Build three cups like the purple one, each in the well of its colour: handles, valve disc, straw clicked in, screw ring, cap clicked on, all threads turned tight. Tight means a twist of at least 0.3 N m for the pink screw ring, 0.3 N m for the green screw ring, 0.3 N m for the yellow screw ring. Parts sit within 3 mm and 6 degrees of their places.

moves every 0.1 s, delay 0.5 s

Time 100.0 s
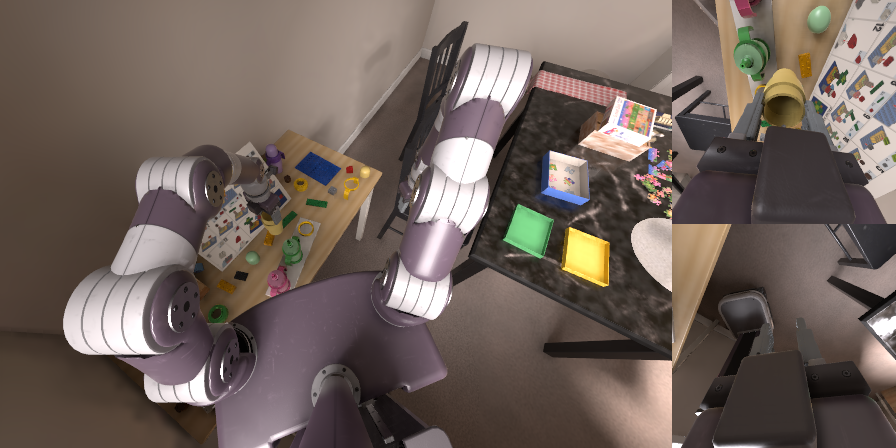C562 R561680355500600500595500533035e553557330 L454682353500600500415500552055e451578302

L506533504
L502518501
hold
hold
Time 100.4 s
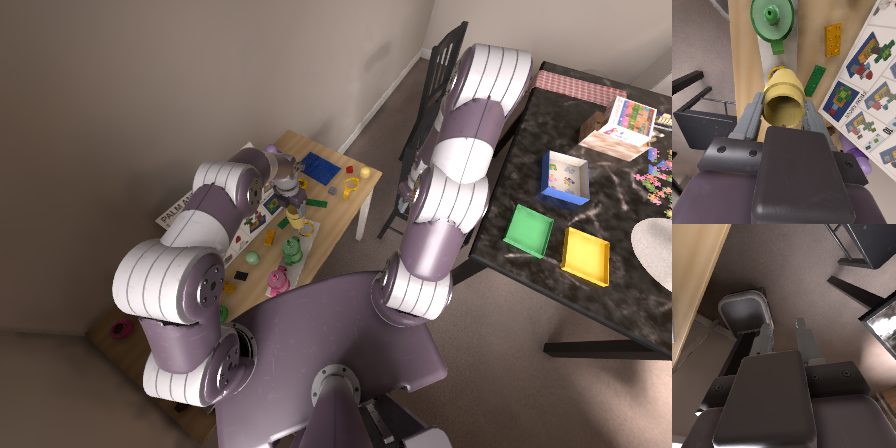C562 R560680355500600500595500533035e553557330 L468697361499600499415500552055e459594310

hold
hold
hold
L498499499
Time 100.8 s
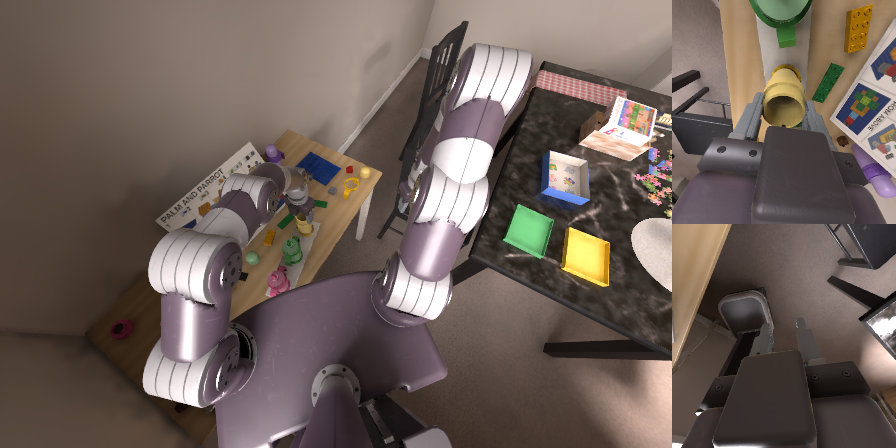C562 R560680355500600500595500533035e553557330 L470707362500600500415500552055e460602312

hold
hold
hold
L499500499
L499502500
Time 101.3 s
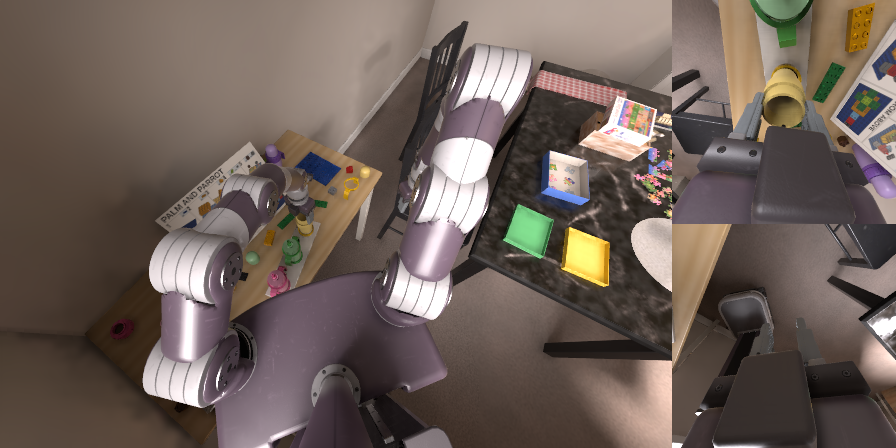C562 R560680355500600500595500533035e553557330 L470707362500600500415499552055e460602312

L498503501500500499500
L498503502
L499502502500500499500
L499504500
L499505499
L499504499
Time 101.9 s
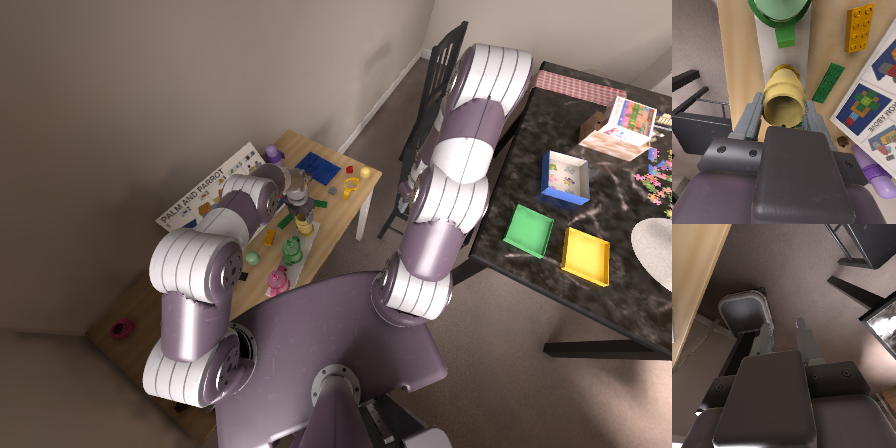C562 R560680355500600500595500533035e553557330 L469708362500600500415500552055e460603312

L499505499
L499507498
L499499499
hold
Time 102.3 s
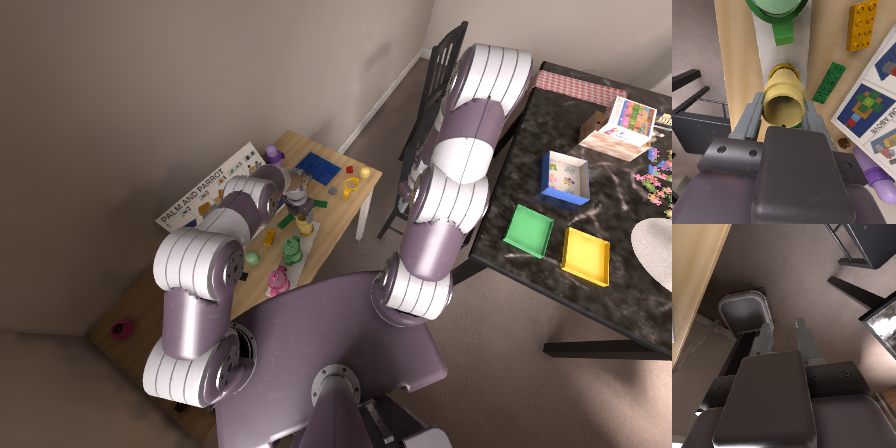C562 R560680355500600500595500533035e553557330 L469710363501600500415501552055e459605313

L499499498
hold
hold
hold
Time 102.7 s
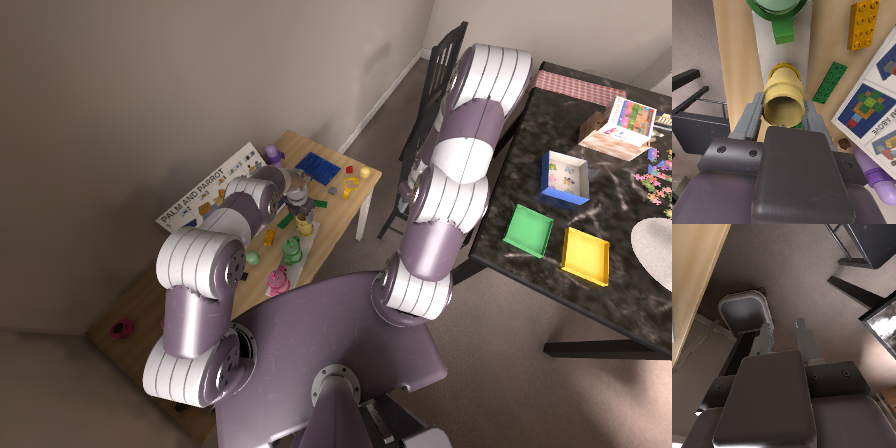C562 R560680355500600500595500533035e553557331 L469710364501600500415500552055e459605313

L499498498
L498497498
L498494498
L499491498
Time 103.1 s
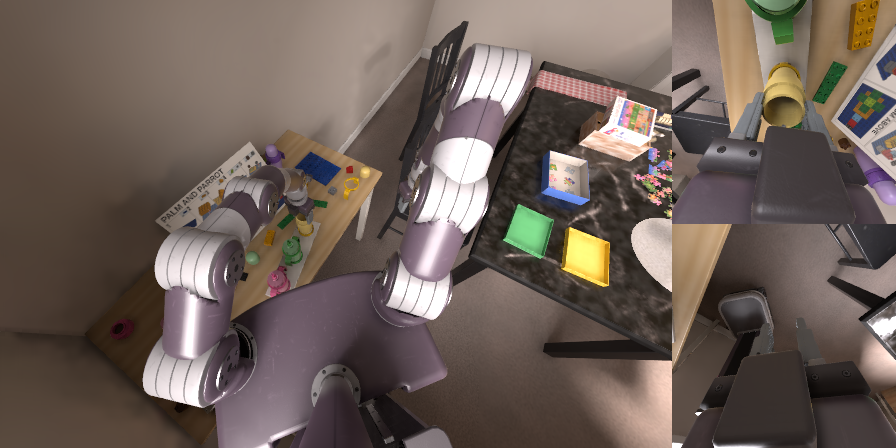C562 R560680355500600500595500533035e553557330 L469710363501600500415501552055e459605313

L500493499
hold
hold
hold
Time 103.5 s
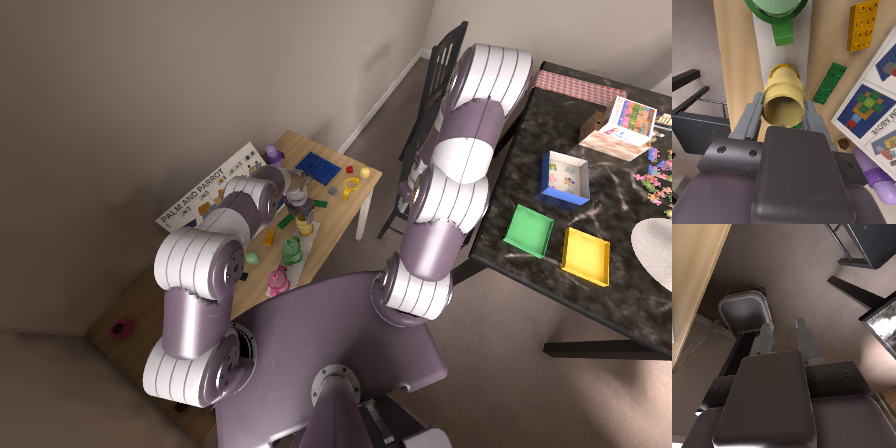C562 R560680355500600500595500533035e553557330 L469709363501600500415501552055e459604313

hold
L499500499501500500500
L500501499
L500501499502500499500
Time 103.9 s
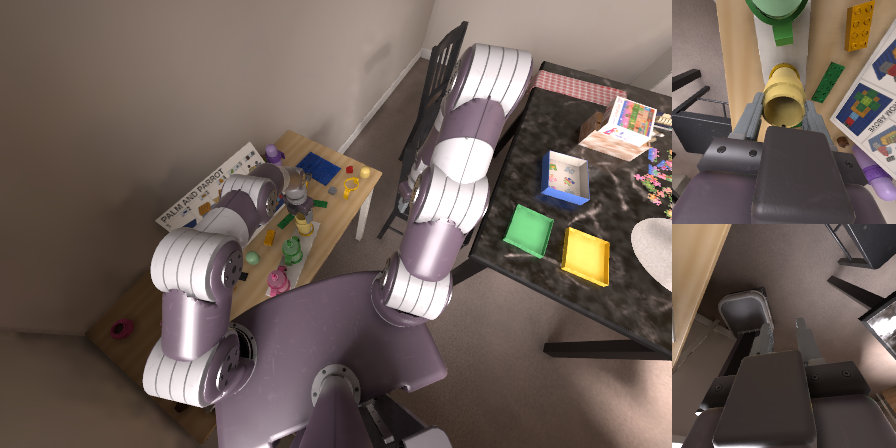C562 R560680355500600500595500533035e553557330 L469707363501600500415501552055e459603313

L500501500
L500502499501500499500
L500502499
L499502499
L499502499
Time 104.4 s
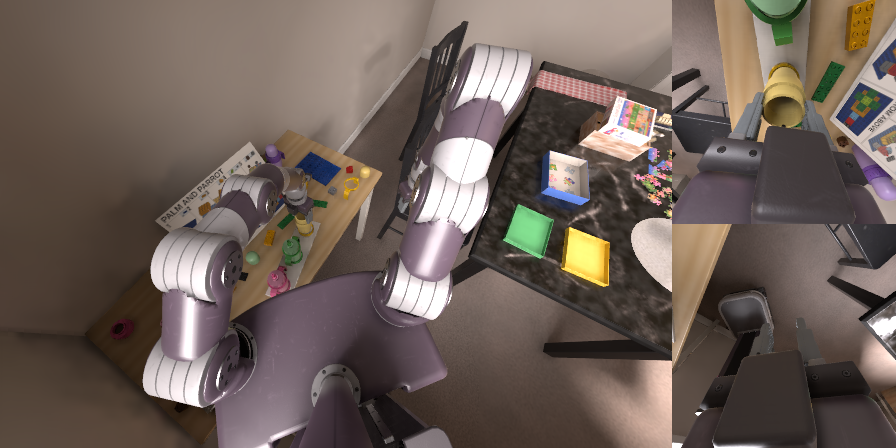C562 R560680355500600500595500533035e553557330 L469708363501600501415500552055e459603312

L499502499
L500501499
L500501499
L500502499
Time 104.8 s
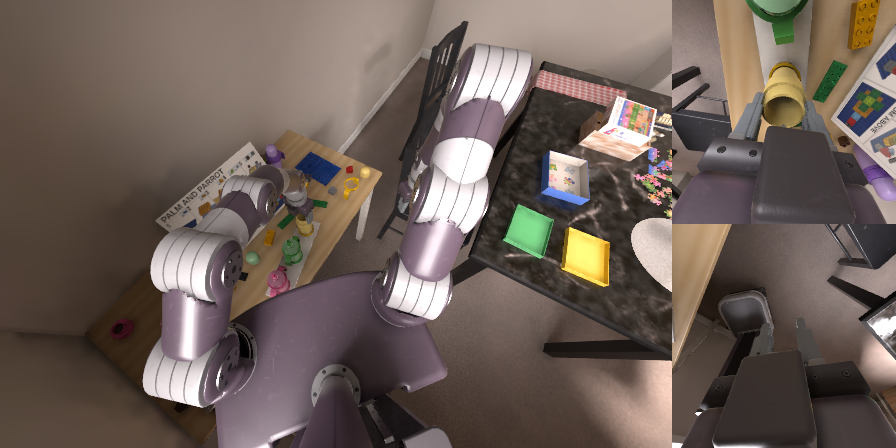C562 R560680355500600500595500533035e553557330 L469709363502600502415501552055e459604312

L499503498
L499504498
L499504498
L500503499500500500513
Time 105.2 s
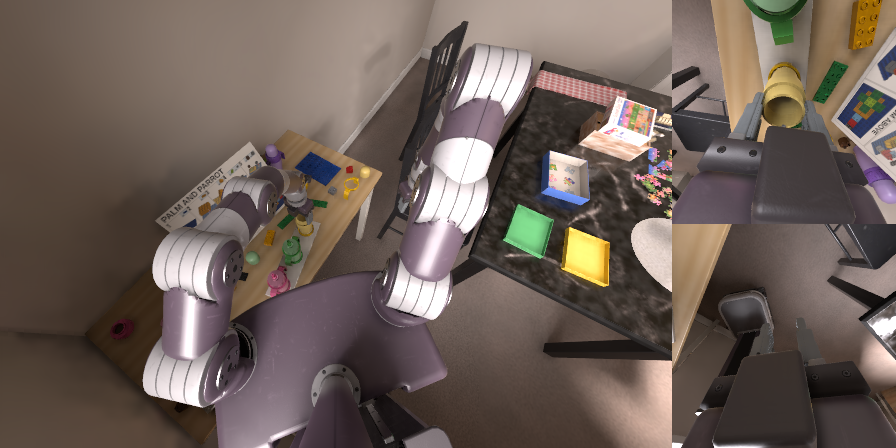C562 R560680355500600500595500533035e553557330 L469710363502600502415501552055e459605313

hold
hold
hold
hold
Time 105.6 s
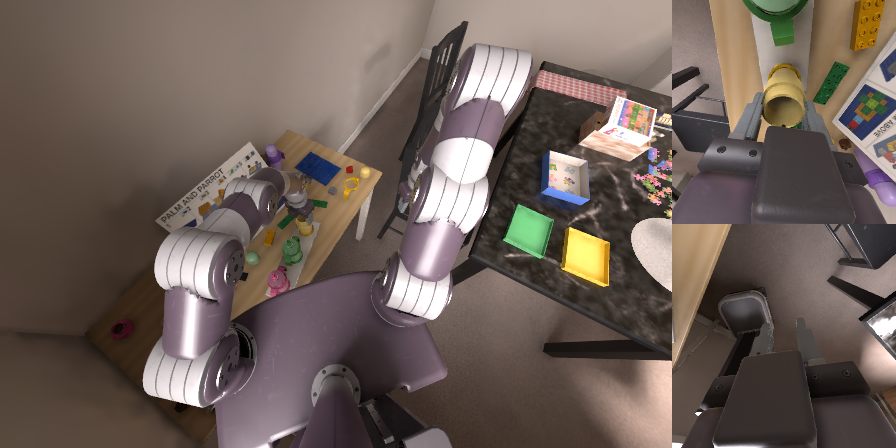C562 R560680355500600500595500533035e553557330 L469712363502600502415501552055e459606313

hold
L499488499
L497476497500502500500
L488472492500508500500
L477476486500515500500
L463481479500523501500
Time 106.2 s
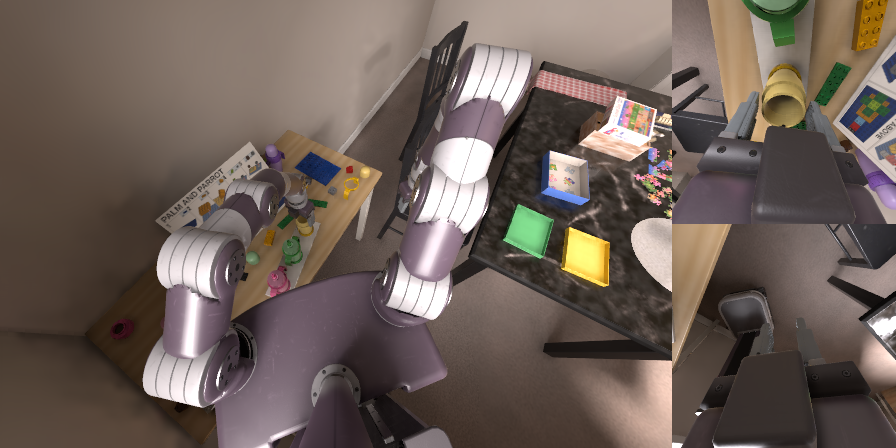C562 R560680355500600500595500533035e553557330 L469713363502600502415501552068e459607313

L453485472500530501500
L448486468500533501500
L447486466500535501500
L447487464500535501500
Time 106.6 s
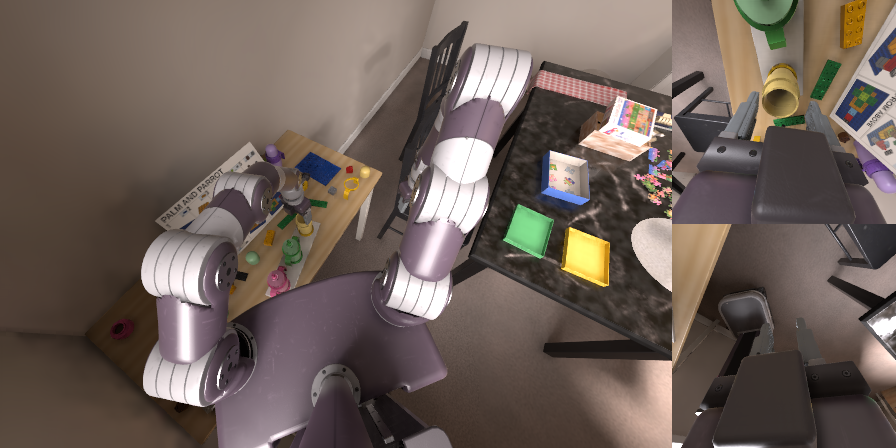C562 R560680355500600500595500533035e553557330 L463702359502600502424500565068e456597310

L448487463499535501500
L449487463499535501500
L449487462500536501500
L450487460500536501500
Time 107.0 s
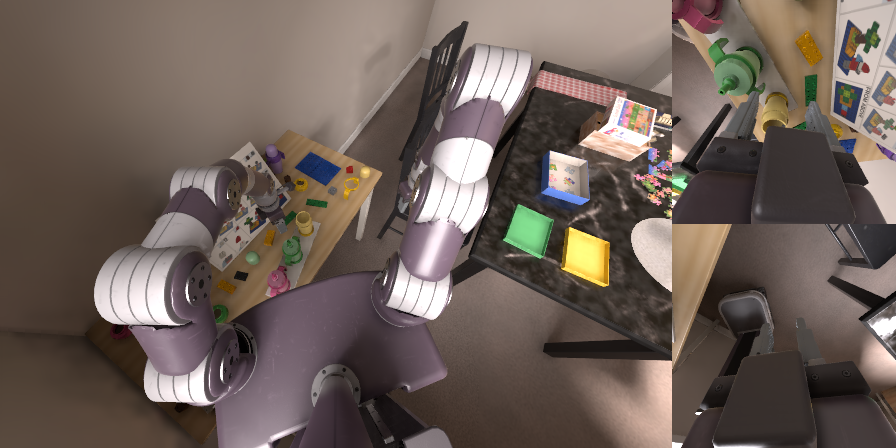C562 R561680355500600500595500533035e553557330 L444697348502600503458498591068e444585303

L451487459499535501500e476487474
L452487459499535502500e478489474
L453487458499535502500e479490473
L453487457499535501500
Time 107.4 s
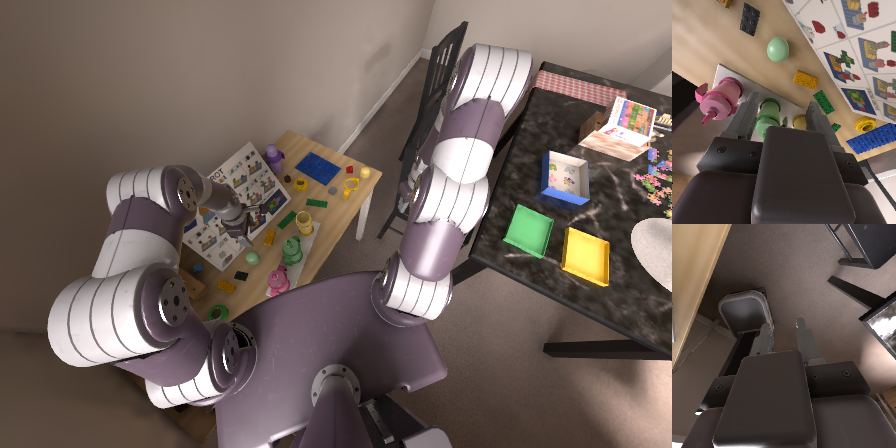C562 R561680355500600500595500533035e553557330 L420691331502600502515497599068e432577294

L455488457499535501500
L458488459499533501500
L462489461499530501500
L471491469499524501500
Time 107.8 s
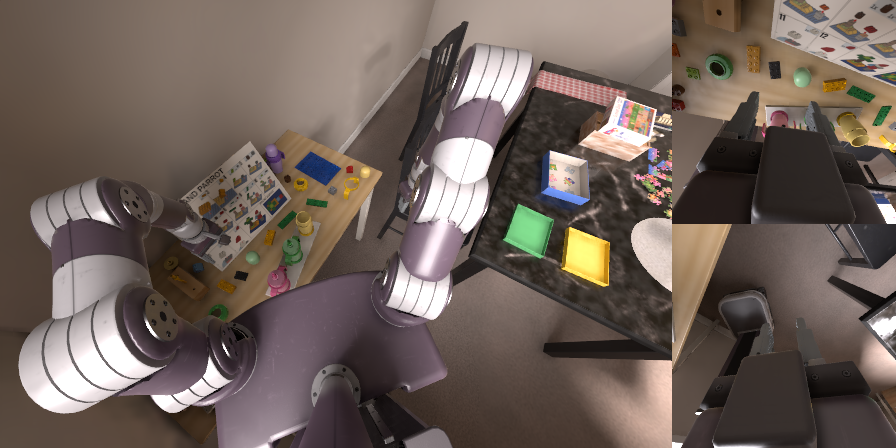C562 R561680355500600500595500533035e553557331 L400685314501600502562498578068e422571282

L479493478499517501500
L489496488499509501500
hold
hold
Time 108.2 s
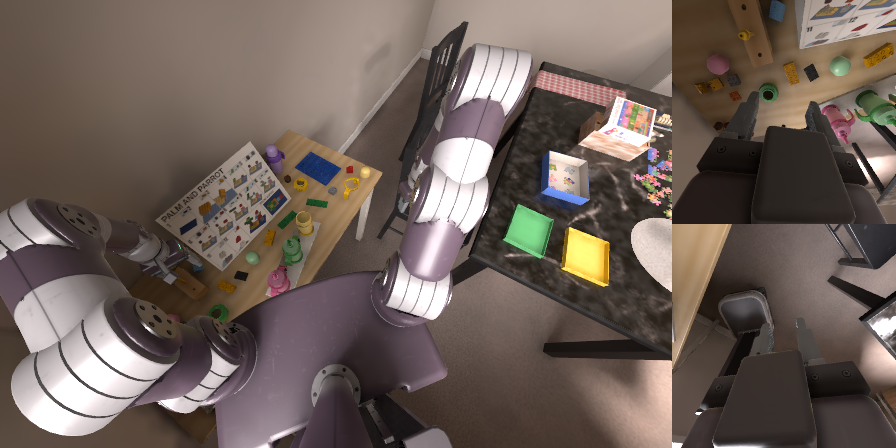C562 R561680355500600500595500533035e554557331 L383681297501600501590499543068e415568272

hold
hold
hold
hold
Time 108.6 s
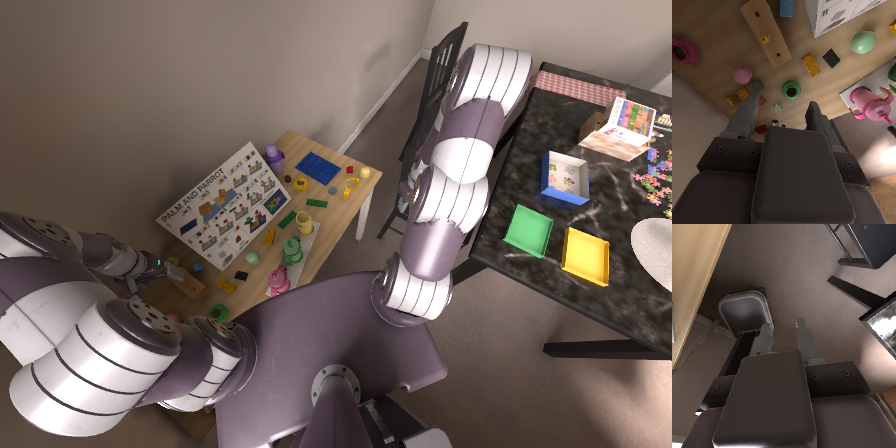C562 R561680356500600500595500533035e553557331 L379680294500600500595500532068e413567269

hold
B504501500
B516503499
L500500500 B531506499
B542509499
B544510499
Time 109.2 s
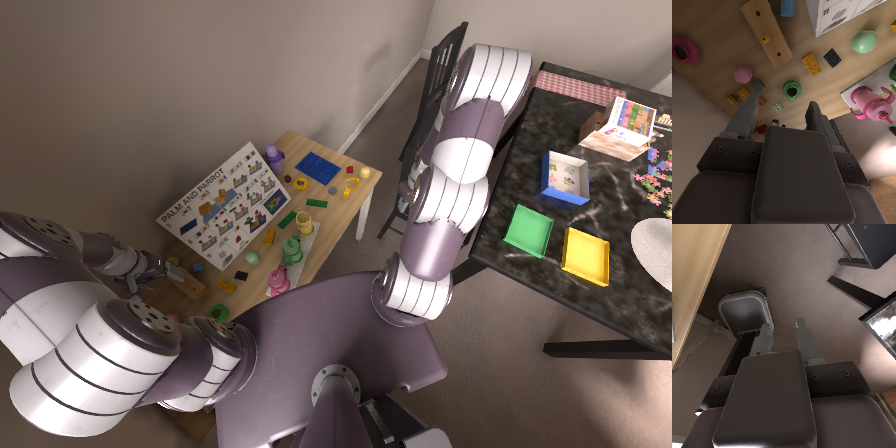C562 R561680356500600500595500533035e553557331 L379680294500600500595500532068e413567269

B539508499
B526505499
hold
hold
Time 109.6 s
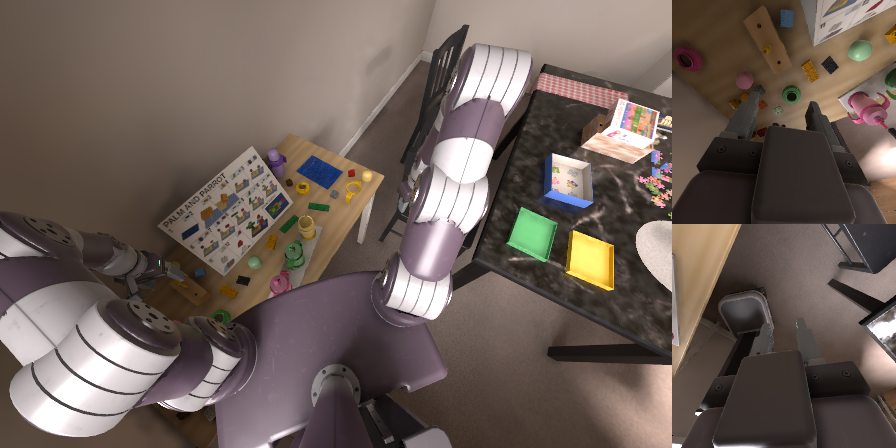C562 R560680356500600500595500533035e554557330 L379679294500600500595500532068e413567268

hold
hold
L497502504500500500500
hold
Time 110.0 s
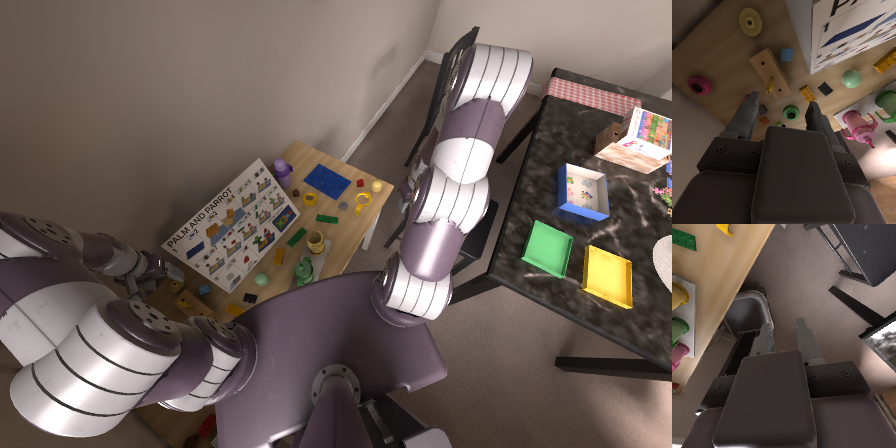C563 R562680353501600500595500533035e555557327 L380680291501600499595500532068e415567265

L500500500
hold
hold
hold
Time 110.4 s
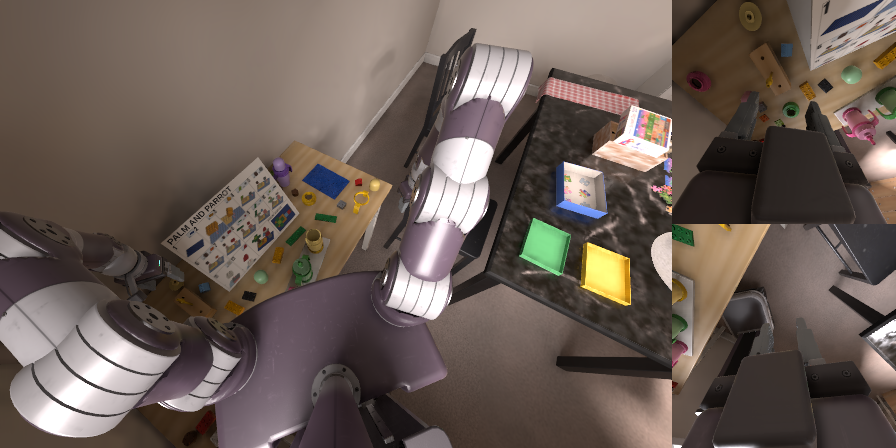C562 R561680356500600500595500533035e553557331 L379680293500600500595500532068e413567269

R493507508500502500540
R486517517500503500540
R479526526500505500530
R474532533500506500500
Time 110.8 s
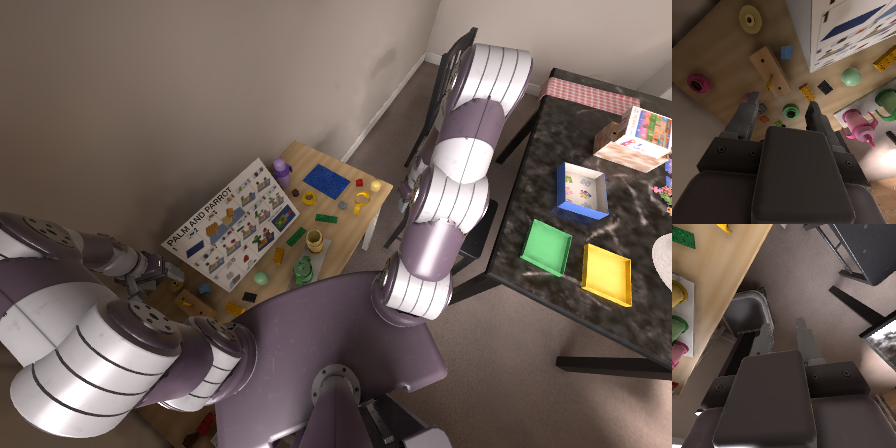C562 R561680356500600500595500533035e553557331 L379680293500600500595500532068e413567269

R471536536501507500500
R470537537501507501500
R469537538501508501500
R469536538501508501500
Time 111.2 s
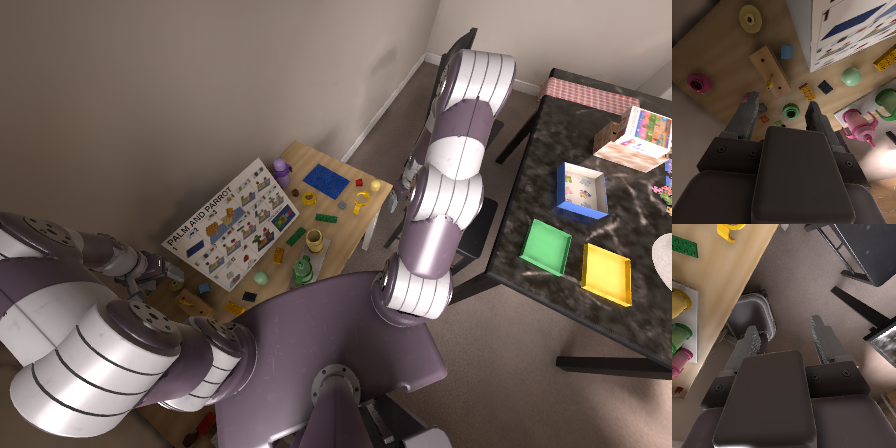C562 R554688364500600499596500527085e550564337 L379680293500600500595500532068e413567269

R470536537501507500500
R472535534501506500500
R478528527502505501500
R485520518502504501500
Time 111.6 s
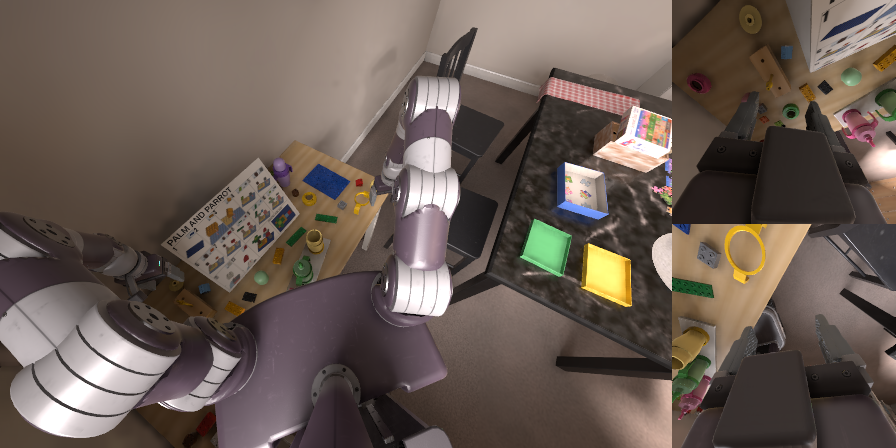C562 R541704380500600499599500516085e541581349 L379680293500600500595500532068e413567269

R492510510
hold
R500499500
hold
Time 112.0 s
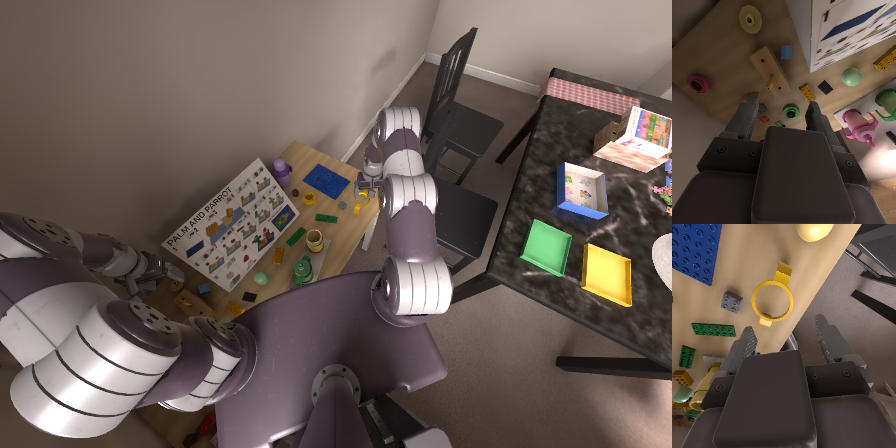C562 R531718392500600499600500508085e533601354 L379680293500600500595500532068e413567268

R500501499
R501509500
R501517500
R501520500500501500500
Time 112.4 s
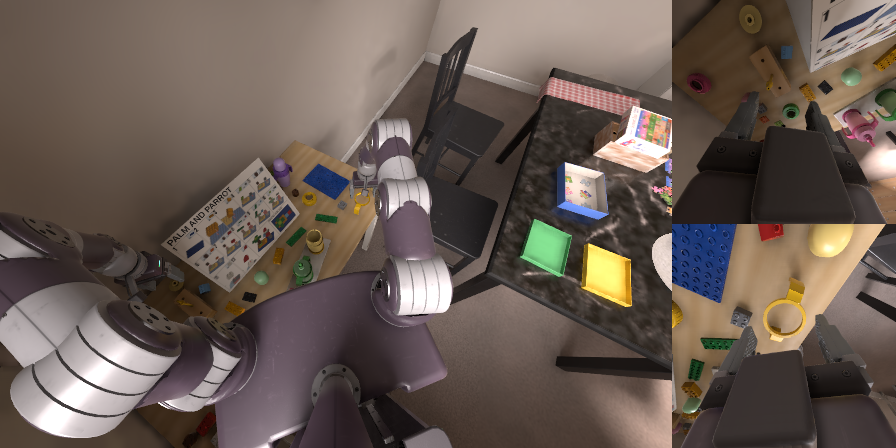C562 R529720394500600500600500507085e532605355 L379680293500600500595500532068e413567269

R501518500
R501511499
hold
hold
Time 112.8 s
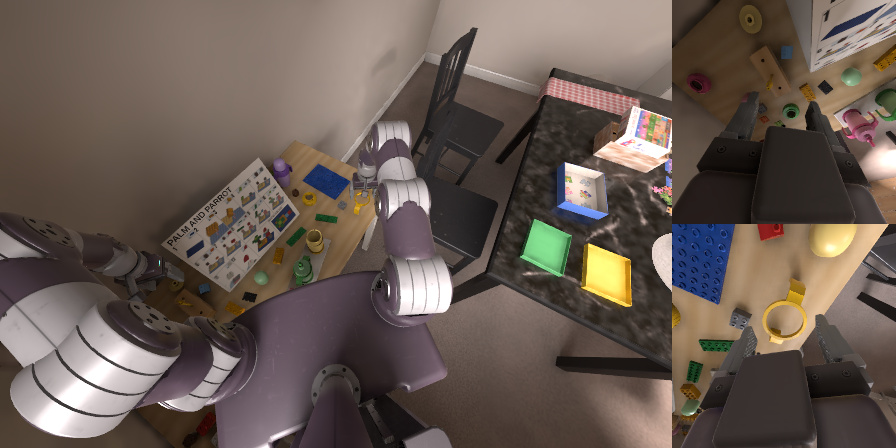C562 R530725395500600500600500507085e532609355 L379680293500600500595500532068e413567269

R500498499500500500460
R500499500500500500460
R500499500501500500460
R500499499500500500490
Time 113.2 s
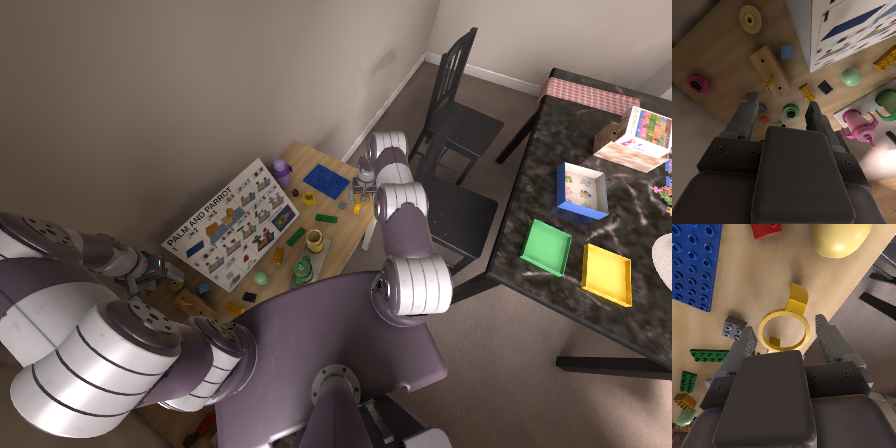C562 R530729395500600500600500506085e532614355 L379680293500600500595500532068e413567268

R500499499500500500490
R500499499500500500490
hold
hold
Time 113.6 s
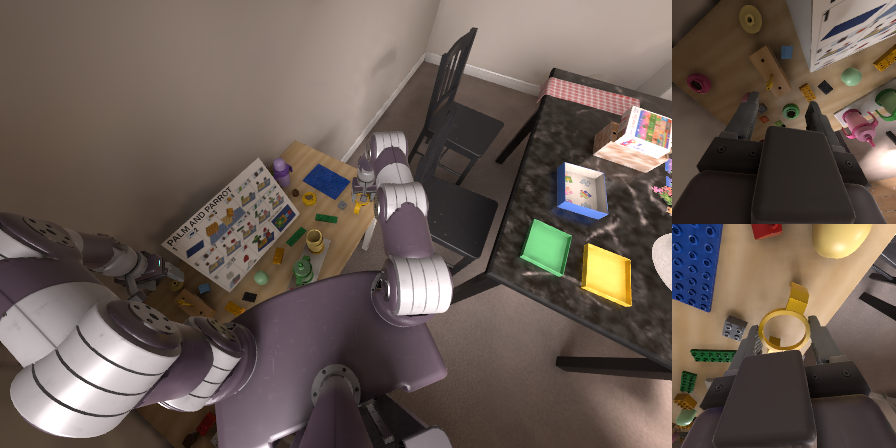C562 R530729395500600500600500506067e532614355 L379680293500600500595500532068e413567269

hold
R501499500
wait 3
R500486499
R500473498
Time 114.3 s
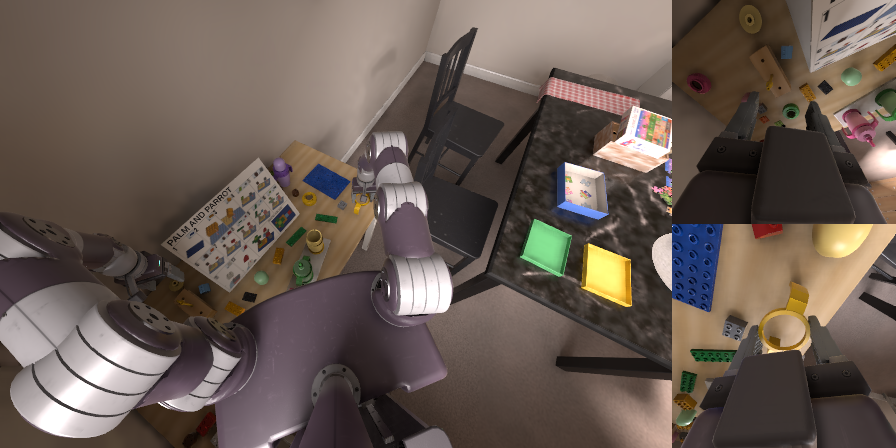C562 R530729395500600500600500506067e532614355 L379680293500600500595500532068e413567268

R498467496500499500500
R495467493
R485468483500497500500
R474469471499496500500
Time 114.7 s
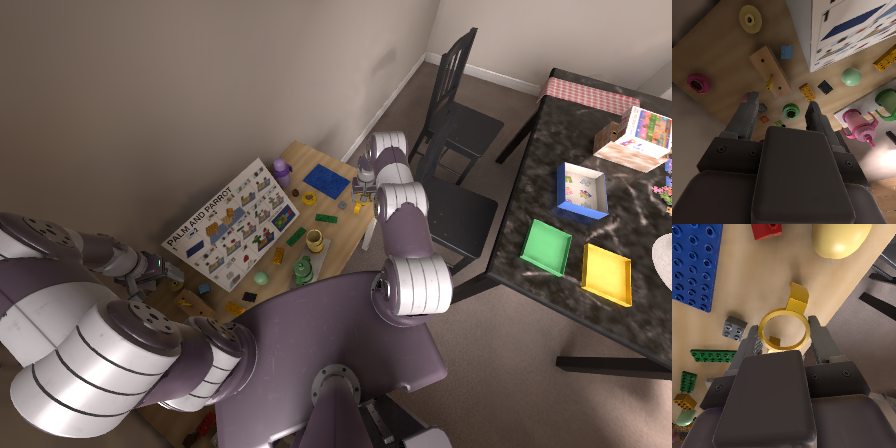C562 R530727395500600500600500506067e532612355 L379680293500600500595500532068e413567268

R466472463499495500500
R463474459499494501500
R462475458499493501500
R461475458499493500500
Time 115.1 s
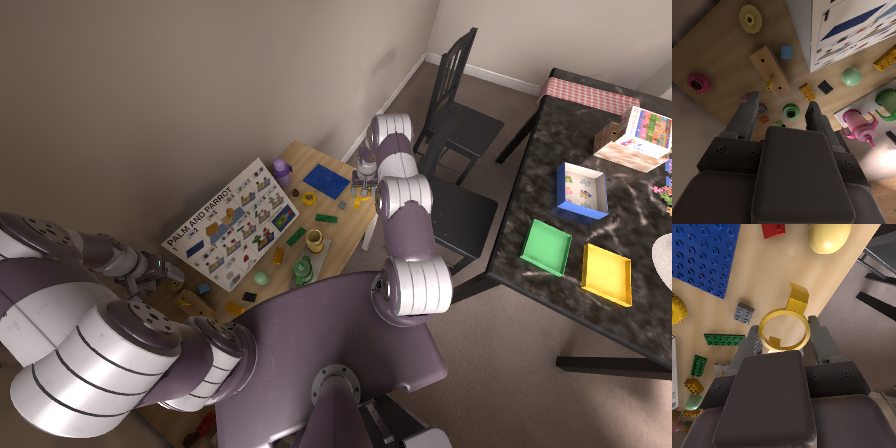C562 R525712390500600501600500509067e530597353 L379680293500600500595500532068e413567268

R461477458499493500500
R461480457499493501500
R460486456499493501500
R459493456499494500500
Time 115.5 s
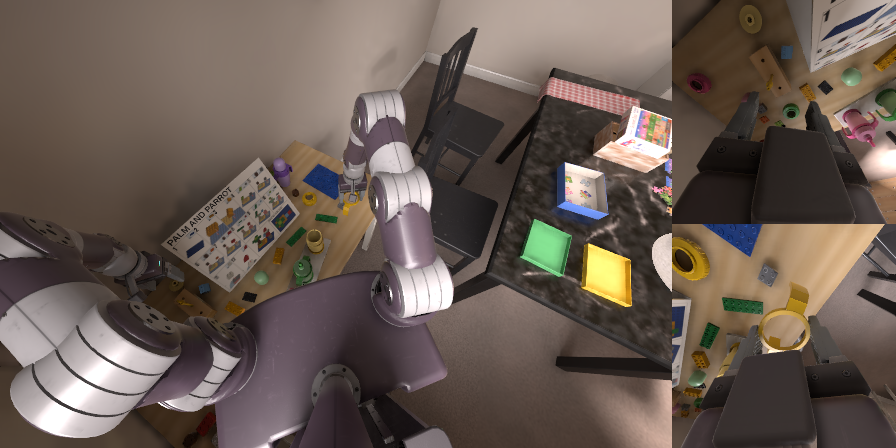C562 R512702376500600501599500517067e519581346 L379680293500600500595500532068e413567269

R463501459499494500500
R469508465499495501500
R480518478500496501500
R490526489
